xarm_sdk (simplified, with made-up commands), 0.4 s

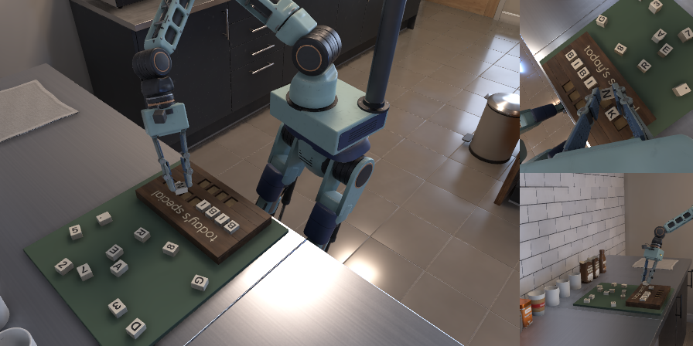R 486 10 107, 13 45 -88, 96 -26 1, 29. Base. Camera 842 745 806, -49 -59 -65, -77 63 1
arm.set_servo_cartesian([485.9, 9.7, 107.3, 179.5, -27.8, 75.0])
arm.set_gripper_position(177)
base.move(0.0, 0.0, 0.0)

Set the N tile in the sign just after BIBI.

arm.set_servo_cartesian([463.4, 29.9, 88.8, 179.4, -27.8, 96.7])
arm.set_gripper_position(129)
base.move(0.1, 0.0, 0.0)
